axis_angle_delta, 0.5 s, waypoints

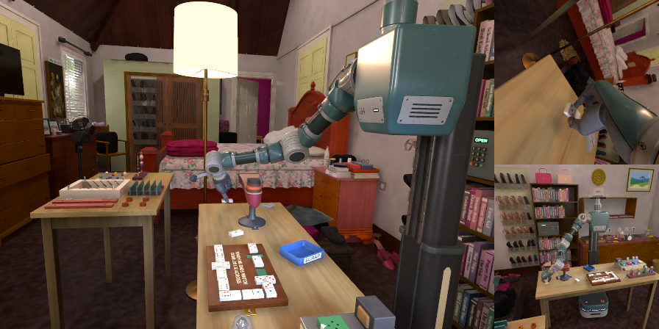R 471 -535 850, -41 -10 -91, 22 -98 1, 10, tips 15 29 124, 15 64 125, 7 44 68, -10 40 60, -21 39 54. Base. Camera 411 699 1217, -2 -99 -17, -100 2 3

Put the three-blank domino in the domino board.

position: -1.4 11.2 3.0; rotation: -0.01 -0.01 1.00 19.0; gripper: 0.0; thumb: 0.1 0.6 -0.2; index: 0.1 -0.6 -0.2; middle: 0.0 0.0 -0.4; ring: -0.1 0.2 -0.2; little: 0.0 0.1 -0.2
base: 0.0 -0.1 0.0
